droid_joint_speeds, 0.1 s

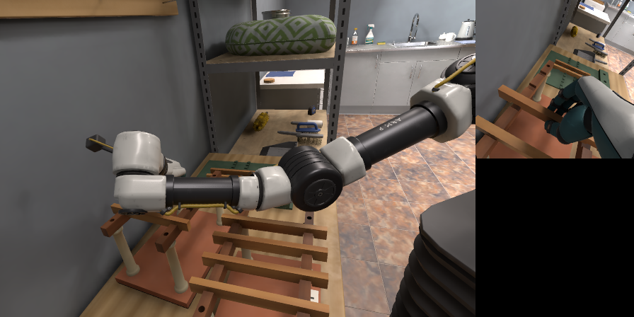R joints 64 9 41 -41 -104 113, 603 -457 225, 23 -23 -95, -58 -81 6, 9, tips 14 34 124, 21 58 125, 4 57 125, -13 55 122, -27 54 110. Torso joints 353. Base. Camera 559 104 583, -25 -84 -47, -94 33 -9

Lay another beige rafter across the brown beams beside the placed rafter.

[0.02, 0.01, -0.08, 0.01, 0.05, 0.03, 1.00, 0.000, 0.000, 0.000, 0.000, 0.000, 0.000, 0.000, 0.000, 0.000, 0.000, 0.000, 0.000, 0.000, 0.000, 0.000, 0.000, 0.000, 0.000, 0.00]
